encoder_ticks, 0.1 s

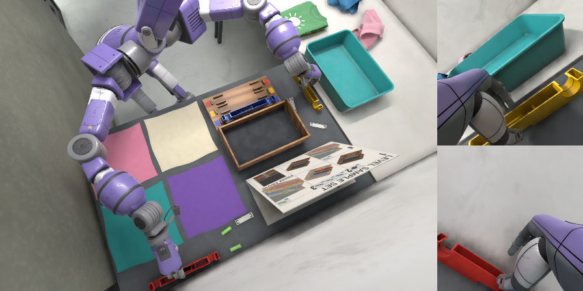R joints 142 63 -105 63 -126 38 -130, 726 -559 83, 39 -21 -90, 79 -42 44, 21, tips 15 21 124, 15 72 126, 6 43 74, -10 40 66. L joints -30 143 60 70 69 -80 93, 702 352 36, 4 8 -100, -51 -86 -9, 36, tips 15 -21 124, 21 -72 125, 4 -73 125, -12 -73 122. Torso joints 211. Base. Camera 717 -390 933, -16 27 -95, 79 61 4
3665,2761,858,2766,613,2480,565,21,15,21,124,15,72,126,6,43,74,-10,40,66,1706,3677,2731,2841,2831,1135,3110,36,15,-21,124,21,-72,125,4,-73,125,-12,-73,122,211,0,0,2048

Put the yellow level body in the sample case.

3665,2761,858,2766,613,2480,565,22,15,21,125,15,72,126,6,43,73,-10,40,65,1704,3676,2731,2843,2831,1136,3113,37,15,-20,125,21,-73,125,4,-73,125,-12,-73,122,211,0,0,2048
